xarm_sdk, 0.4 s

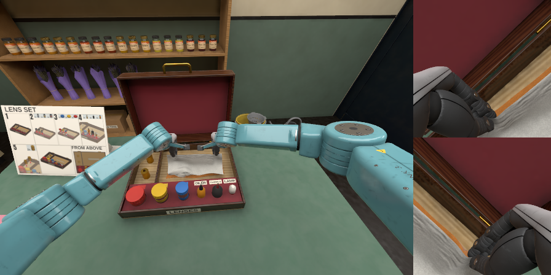R 595 -88 84, 1 0 -100, 100 -1 1, 0, tips 14 41 122, 22 50 125, 8 52 127. L 600 94 85, 1 0 -100, -100 1 -1, 0, tips 13 -43 123, 22 -51 126, 4 -55 123. Base. Head -5 42. Camera 131 -7 595, 74 -6 -67, -9 -100 0
right.set_servo_cartesian([595.2, -88.2, 83.5, 179.5, 0.2, 89.6])
right.set_gripper_position(0)
right.move_thumb(14.4, 41.2, 122.4)
right.move_index(22.5, 49.8, 125.2)
right.move_middle(8.4, 51.6, 126.6)
left.set_servo_cartesian([600.3, 94.4, 85.4, -179.7, 0.0, -90.4])
left.set_gripper_position(0)
left.move_thumb(13.3, -42.6, 123.3)
left.move_index(22.4, -51.3, 126.0)
left.move_middle(4.4, -55.3, 123.0)
base.move(0.0, 0.0, 0.0)
head.move(-4.9, 42.0)

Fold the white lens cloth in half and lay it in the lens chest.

right.set_servo_cartesian([572.5, -88.4, 116.6, 180.0, -0.3, 90.1])
right.move_thumb(18.0, 65.1, 111.0)
right.move_index(18.9, 31.1, 115.7)
right.move_middle(5.3, 39.0, 119.6)
left.set_servo_cartesian([574.3, 94.5, 115.4, -180.2, -0.4, -90.0])
left.move_thumb(18.2, -69.3, 110.3)
left.move_index(18.2, -28.6, 115.2)
left.move_middle(4.6, -50.9, 120.7)
head.move(-4.8, 42.0)
